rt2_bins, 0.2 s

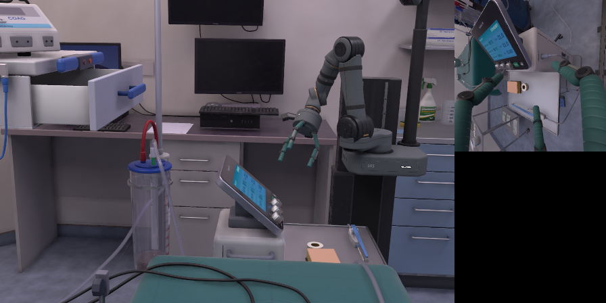R 223 -324 249, 64 -33 -69, -68 -66 -32, 118. Base. Camera 2118 -444 728, -97 -6 -24, -7 100 2

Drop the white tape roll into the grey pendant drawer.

0 156 141 109 130 127 132 40 128 128 128
